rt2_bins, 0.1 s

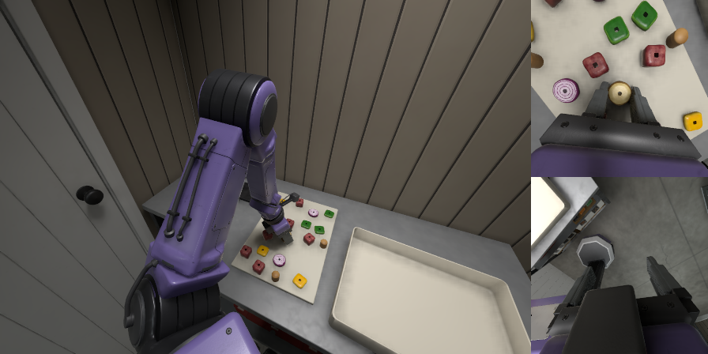R 374 -403 356, 0 0 -100, 0 -100 0, 94. L 422 405 33, 36 -8 -93, -21 -98 0, 40. Base. Head 55 36. Camera 100 71 620, 46 66 -59, 82 -58 0

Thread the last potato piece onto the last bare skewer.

0 128 128 128 128 128 128 0 128 128 138 128 128 128 154 128 128 128 128 128
